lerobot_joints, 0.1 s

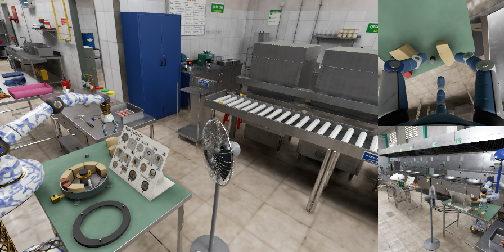R joints -5 67 -21 41 23 75 -29, 704 -15 132, 1 5 -100, 95 33 2, 64, tips 0 -40 146, 35 20 147, -34 20 147. Torso joints 593. Base. Camera -287 -1165 880, 81 40 -44, 45 -89 3
{"j1.pos": -4.6, "j2.pos": 66.9, "j3.pos": -21.3, "j4.pos": 40.5, "j5.pos": 23.2, "j6.pos": 75.1, "j7.pos": -29.3, "grip.pos": 45, "thumb_x.pos": 0.0, "thumb_y.pos": -40.1, "thumb_z.pos": 146.2, "index_x.pos": 35.0, "index_y.pos": 19.7, "index_z.pos": 146.7, "middle_x.pos": -34.0, "middle_y.pos": 19.7, "middle_z.pos": 146.5, "t1.pos": 592.6, "forward.pos": 0.0, "left.pos": 0.0, "turn_left.pos": 0.0}

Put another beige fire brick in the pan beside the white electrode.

{"j1.pos": -4.1, "j2.pos": 69.8, "j3.pos": -20.8, "j4.pos": 38.3, "j5.pos": 23.6, "j6.pos": 73.7, "j7.pos": -28.8, "grip.pos": 45, "thumb_x.pos": 0.0, "thumb_y.pos": -40.2, "thumb_z.pos": 146.2, "index_x.pos": 34.5, "index_y.pos": 20.3, "index_z.pos": 145.9, "middle_x.pos": -34.1, "middle_y.pos": 19.7, "middle_z.pos": 146.5, "t1.pos": 592.7, "forward.pos": 0.0, "left.pos": 0.2, "turn_left.pos": 0.0}
